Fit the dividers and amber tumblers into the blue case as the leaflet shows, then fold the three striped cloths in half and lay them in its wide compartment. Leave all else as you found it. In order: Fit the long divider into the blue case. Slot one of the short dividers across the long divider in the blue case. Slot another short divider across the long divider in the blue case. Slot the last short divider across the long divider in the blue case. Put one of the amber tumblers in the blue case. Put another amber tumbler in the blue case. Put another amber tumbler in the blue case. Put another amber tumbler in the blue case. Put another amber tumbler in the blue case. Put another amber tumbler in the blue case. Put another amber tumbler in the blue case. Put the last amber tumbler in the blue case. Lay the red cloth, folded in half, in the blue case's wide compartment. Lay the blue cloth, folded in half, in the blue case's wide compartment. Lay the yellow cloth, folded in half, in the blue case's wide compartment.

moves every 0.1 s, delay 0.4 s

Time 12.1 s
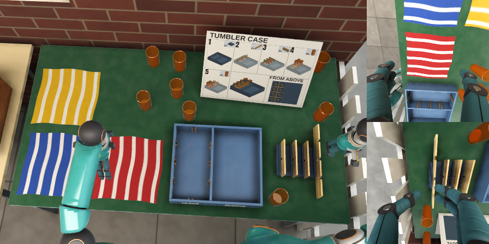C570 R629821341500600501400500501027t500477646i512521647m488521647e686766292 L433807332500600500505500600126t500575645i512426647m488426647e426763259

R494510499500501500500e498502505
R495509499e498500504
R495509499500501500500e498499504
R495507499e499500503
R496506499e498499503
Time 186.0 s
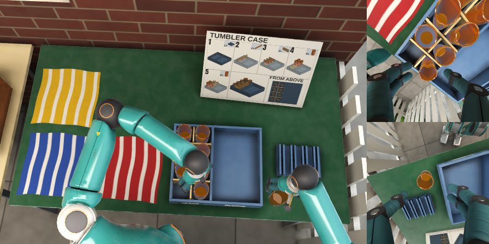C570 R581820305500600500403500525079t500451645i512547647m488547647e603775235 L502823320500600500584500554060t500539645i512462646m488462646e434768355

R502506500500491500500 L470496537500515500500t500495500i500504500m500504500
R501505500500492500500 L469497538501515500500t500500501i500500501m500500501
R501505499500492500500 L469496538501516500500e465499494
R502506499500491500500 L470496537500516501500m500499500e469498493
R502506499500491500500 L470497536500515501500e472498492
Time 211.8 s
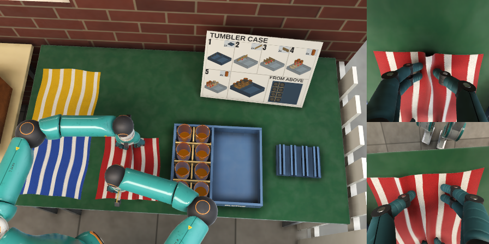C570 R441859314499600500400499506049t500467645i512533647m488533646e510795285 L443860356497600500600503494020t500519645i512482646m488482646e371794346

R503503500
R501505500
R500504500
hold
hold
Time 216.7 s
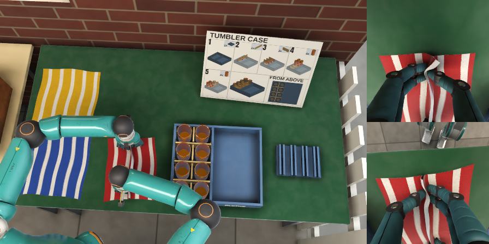C570 R444860314498600501400498506000t500488646i512505647m488504647e513796283 L443860356497600500600503494000t500507642i512490645m488491645e371794345

Ri500480490
Li500514495
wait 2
R502502500 L500502500i500514494
R502499500 L500499500
R502496500 L500496501m500513494
R501493500 L501493501
R499490500 L501490500m500513494
R499489499 L500489500
R500488500 L500487500
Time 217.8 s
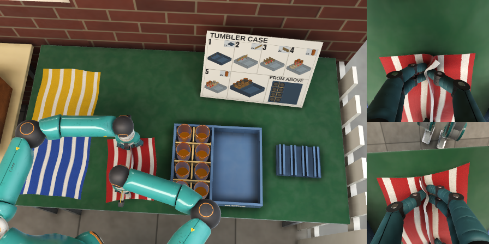C570 R444860314498600500400498506000t500489646i512505647m488504647e513795283 L443860356497600500600503494000t500507642i512491645m488491645e371793346

R500486500500500499500 L500485500
R499483500 L501483500
R499481500 L501482500
R500480500 L501480501500500499500t500486493
R499479500 L501479501m500513494
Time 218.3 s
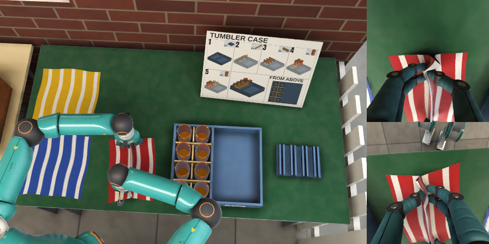C570 R444853314499600500400499506000t500489646i512505647m488504647e513791283 L443852356497600501600503494000t500507642i512491645m488492645e371790346

R499479499 L500479500
R500478500499500499500 L500478500
R500477500 L501477500
R499476500 L501477501
R499476500 L501477501
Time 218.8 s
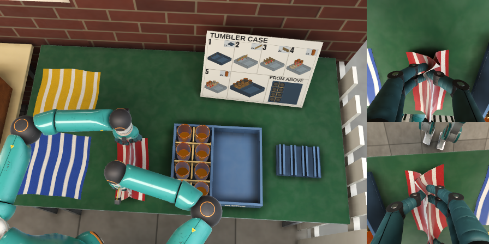C570 R443843314499600501400499506000t500489646i512505647m488504647e513785284 L444842356498600501600502494000t500506642i512493645m488492645e370784346

R499476500 L501475501
R499474500 L501473501499500499500
R500472500500500499500e497480500 L501472501
R499472500 L500472501
R499473500 L501472500
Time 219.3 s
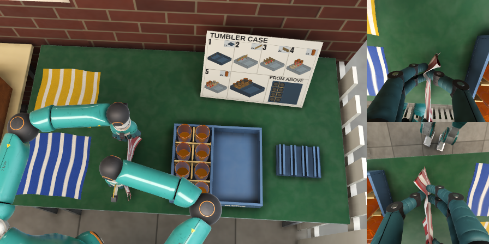C570 R443829314499600500400499506000t500489646i512505647m488504647e511778285 L444829356498600500600502494000t500506642i512492645m488492645e371778346

R499475500 L501475501
R500477500 L501478501
R499482500499500499500 L500483500
R499487500 L501487500
R499494500
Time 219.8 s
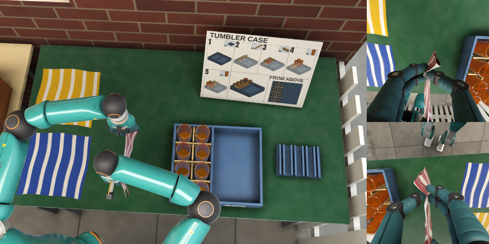C570 R442814314500600500400500506000t500489646i512505647m488504647e510768285 L444814356499600500600500494000t500506642i512492645m488492645e372770345

L500498501
hold
L500500500500499499500
hold
L500500500500500500500
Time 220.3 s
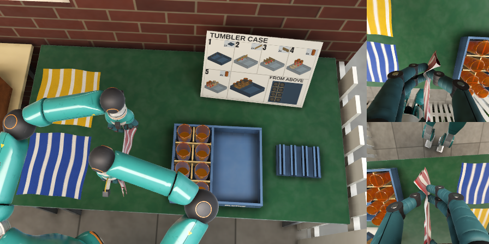C570 R442807314501600499400501506000t500489646i512505647m488504647e508765285 L445807356499600500600501494000t500506642i512492645m488492645e373767344

hold
B500499500
B502497500
B503493500
L501501501 B505488500
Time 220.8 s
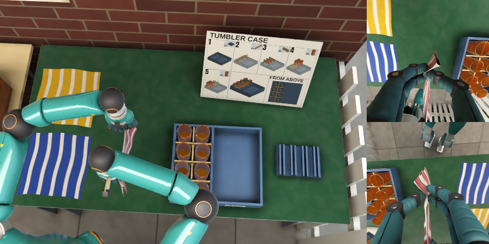C570 R442807314501600499400501506000t500489646i512505647m488504647e508765285 L445807356500600499600500494000t500506642i512492645m488492645e373767344

B507484500
R502500499 B508481500
B510478500
B511475500
B512472500
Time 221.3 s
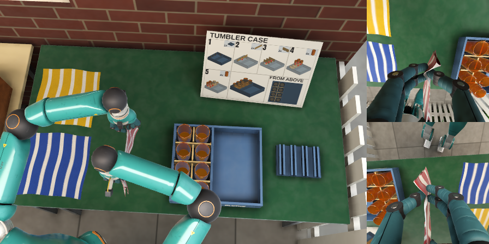C570 R446807314501600499400501506000t500489646i512505647m488504647e513765285 L448807356500600499600500494000t500506642i512492645m488492645e378767344

B513470500
B515468500
B516465500
B516464500
B516463500
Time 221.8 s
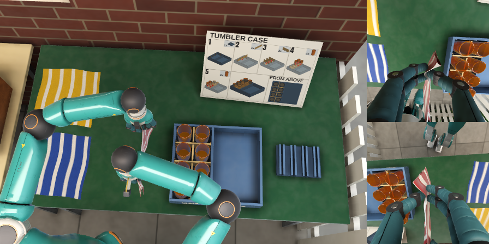C570 R461807314501600499400501506000t500489646i512505647m488504647e529765285 L463807356500600499600500494000t500506642i512492645m488492645e394767344

B516462500
B517462500
B517462500
B516463500
B516464500
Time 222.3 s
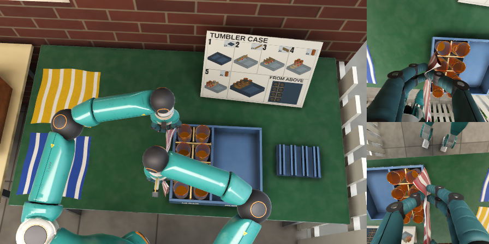C570 R483807314501600499400501506000t500489646i512505647m488504647e551765285 L485807356500600499600500494000t500506642i512492645m488492645e416767344

B516465500
B515467500
B514469500
B512471500
B511474500
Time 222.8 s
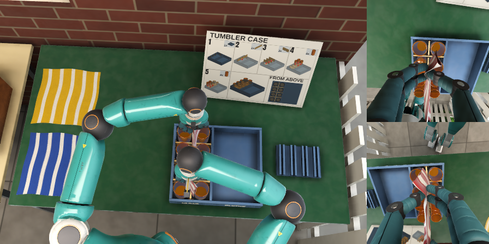C570 R505807314501600499400501506000t500489646i512505647m488504647e573765285 L507807356500600500600500494000t500506642i512492645m488492645e438767344

B510477500
B509480500
B507483500
B506487500
B504491500
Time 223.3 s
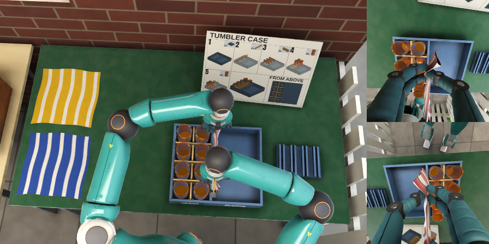C570 R523807314501600499400501506000t500489646i512505647m488504647e590765285 L525807356500600500600500494000t500506642i512492645m488492645e455767344

B502495500
hold
hold
hold
hold
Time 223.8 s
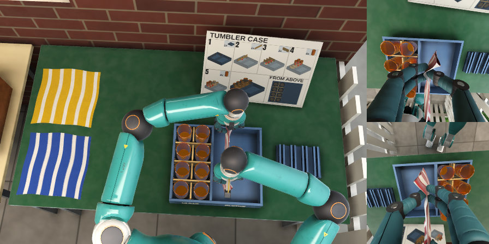C570 R531807314501600499400501506000t500489646i512505647m488504647e597765285 L533807356500600499600500494000t500506642i512492645m488492645e462767344

hold
hold
hold
hold
R500500500 L500500500
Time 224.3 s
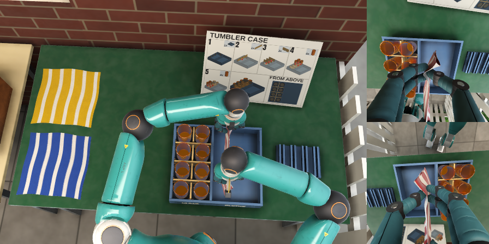C570 R531807314501600499400501506000t500489646i512505647m488504647e597765285 L533807356500600499600500494000t500506642i512492645m488492645e462767344

hold
hold
hold
hold
hold
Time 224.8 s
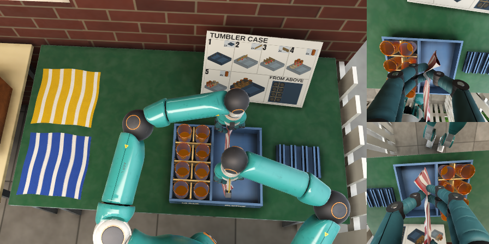C570 R531807314501600499400501506000t500489646i512505647m488504647e597765285 L533807356500600499600500494000t500506642i512492645m488492645e462767344

hold
hold
hold
hold
hold
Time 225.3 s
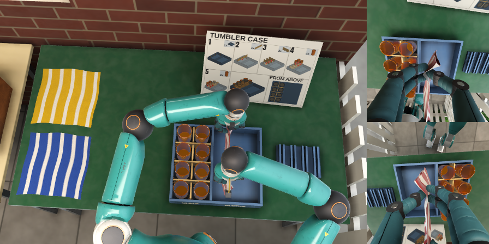C570 R531807314501600499400501506000t500489646i512505647m488504647e597765285 L533807356500600499600500494000t500506642i512492645m488492645e462767344

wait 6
R496516500 L494514501
R492531501 L489528501
R490538502 L488537501
R491538501 L491537501
R494535500 L494535500
R497529500 L497530500
R501524500 L500524500
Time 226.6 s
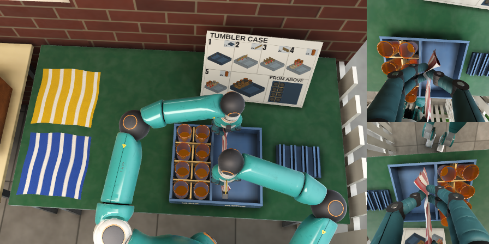C570 R528818314501600499400501506000t500489646i512505647m488504647e596771287 L530817357500600500600500494000t500506642i512492645m488492645e457772346

R504520500 L504519500
R509515500 L510515499
R514513499 L514514499
R516512499 L515512499
R516511499 L516511499
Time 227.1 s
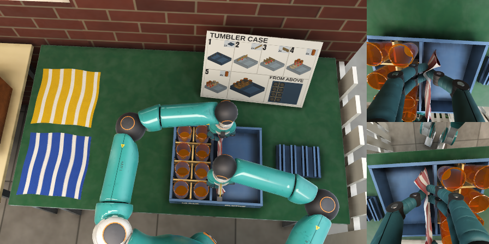C570 R527834315501600499400501506000t500489646i512505647m488504647e596781287 L529832357500600500600500494000t500505642i512492645m488492645e455780347

R515511499 L516512499
R515512499e512503491 L515512499
R515513499 L514513499
R514513499 L514513499
R514513499 L514513500
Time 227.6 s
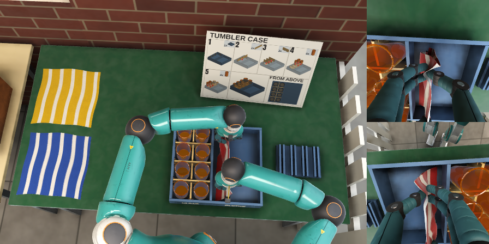C570 R536840314501600499400501506000t500489646i512505647m488504647e602784283 L537839356500600499600500494000t500505642i512492645m488492645e463784345

R514514499 L514513500
R513514499 L513514499
R512513499 L512514499
R511513499 L511513499
R510512500 L510512499
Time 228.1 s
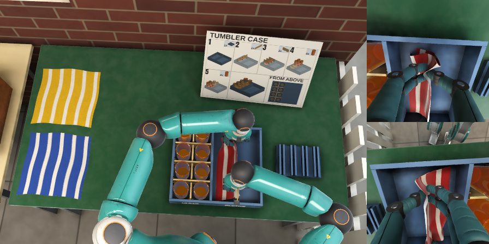C570 R544848314501600499400501506000t500489646i512505647m488504647e608788278 L545847356500600499600500495000t500505642i512492645m488492645e471788343

R509511499 L509511500
R508509499 L508509500
R506507500 L506507499
R504505500 L504505500
L502503500
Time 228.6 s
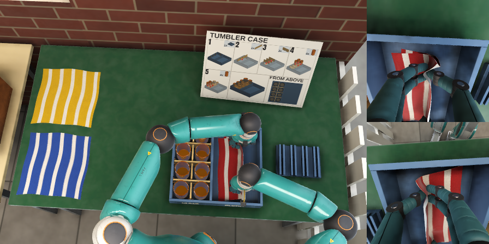C570 R550855313501600499400501506000t500489646i512505647m488504647e612791274 L551854356500600499600500495000t500505642i512492645m488492645e478792340

R500501500
hold
R500500500500500501500
R500500500
hold
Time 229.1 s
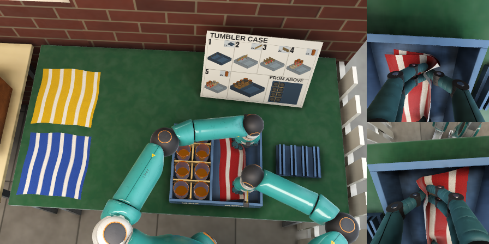C570 R551857313501600499400501506000t500489646i512505647m488504647e613792273 L553856355500600499600500495000t500505642i512493645m488492645e480793339

Rt500524487i500481490m500481490
Rt500516492i500489494m500489494 Lt500494497i500506497m500507497
R500499500t500501497i500505498m500506498 L500499501t500507501i500495500m500495500
Rt500490499i500516499m500516499 Lt500516504i500487502m500487502
R500499500t500487500i500518500m500519500 L500499500t500518504i500485502m500485502
R500499500 L500499499m500489502
R500498500t500494501i500507501m500507501 Lt500506501i500495501
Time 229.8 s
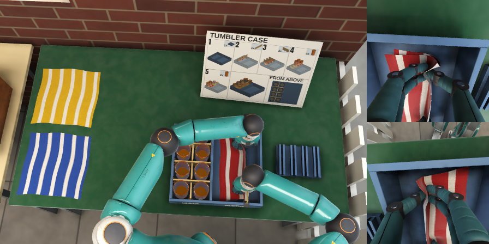C570 R551857313501600499400501506000t500489646i512506647m488505647e613792272 L553856355500600499600500495000t500506642i512492644m488492645e480793339

Rt500499500 L500499500t500501500
hold
Ri500499500
hold
hold
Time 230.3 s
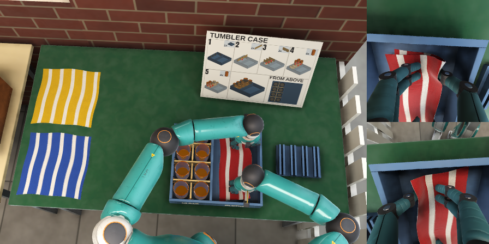C570 R551856313501600499400501506028t500477645i512522647m488522647e613792272 L553855355500600499600500495028t500523646i512478647m488478647e480792339

R503498500 L503498500
R505495500 L505495500
R506493500 L506492499
R506492500 L507491499
R507489500 L508489500
R507486499 L507487500
R505483499 L505483500
R502479500t500496500i500504500m500504500 L502478500t500504500i500496500m500496500
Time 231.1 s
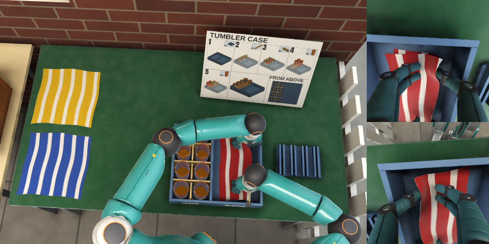C570 R554854313501600499400501506028t500477645i512522647m488522647e615790271 L555853355500600499600500495028t500523646i512478647m488478647e483791338

R498473501t500489500i500511500m500511500 L498472500t500511500i500489500m500489500
R493468500e495480505 L493468501
R487464501500500499500 L487464501
R483463501 L483463501
R482470501 L482471501
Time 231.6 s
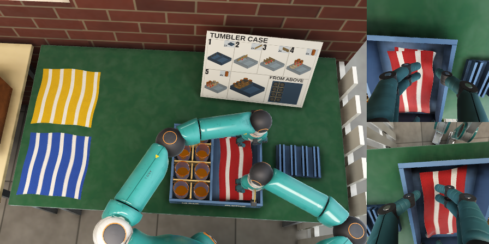C570 R556844313500600499400500506031t500475645i512523647m488524647e616784270 L557843355500600499600500495031t500525646i512477647m488476647e484785337

R484477502 L484480501
R488485501 L488487501
R492490500 L493490501
R497495500 L497495500
L499499500
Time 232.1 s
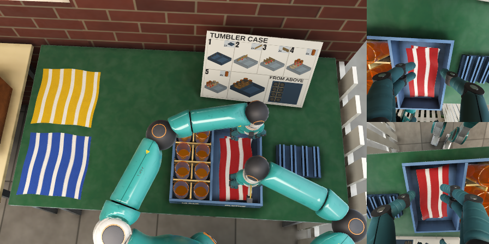C570 R548826313501600500400501506050t500466645i512533647m488533647e610774275 L549825355500600500600500494050t500534646i512467647m488467647e476776341

hold
hold
L500500500
R500500500 B500501500
B499503500
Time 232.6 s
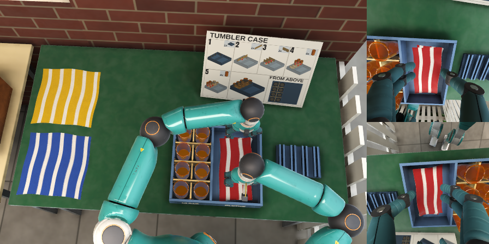C570 R545822313501600499400501506050t500466645i512533647m488533647e609773277 L547822356500600499600500494050t500534646i512467647m488467647e474775342

B498505500
B496508500
B495511500
B495513500
B495514500
B493516500
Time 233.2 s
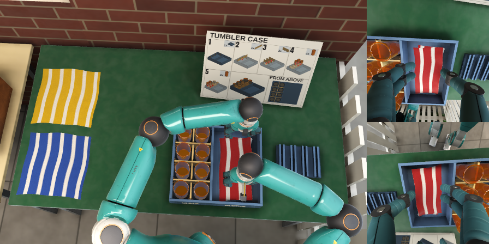C570 R543822314501600499400501506050t500466645i512533647m488533647e606773277 L544822356500600499600500494050t500534646i512467647m488467647e472775342

B492519500
B491521501
B491523501
B490525500
B489526500
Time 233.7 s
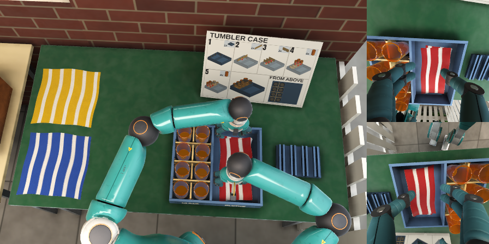C570 R534822314501600499400501506050t500466645i512533647m488533647e597773277 L535822356500600499600500494050t500534646i512467647m488467647e463775342

B489528500
B488530500
B487531500
B487533501
B486534501
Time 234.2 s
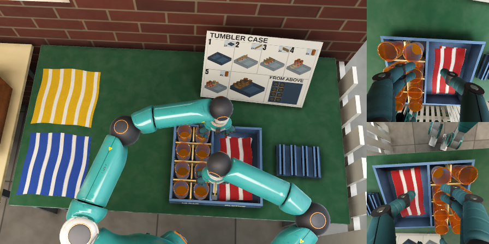C570 R519822314501600499400501506050t500466645i512533647m488533647e582773278 L520822356500600499600500495050t500534646i512467647m488467647e447775342

B486535500
B485536500
B485537500
B485538501
B484539501
